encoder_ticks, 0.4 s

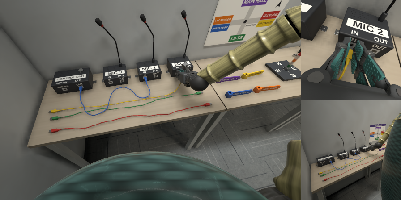R joints 126 31 20 125 2 48 138, 765 -192 60, 83 16 -54, 19 -98 0, 14. Torso joints 542. Base. Camera 125 -2 633, 61 -1 -79, -1 -100 0
3484,2398,2278,3472,2065,2594,3621,14,542,0,0,2048

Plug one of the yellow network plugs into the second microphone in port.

3445,2420,2296,3468,1991,2667,3638,0,542,0,0,2048
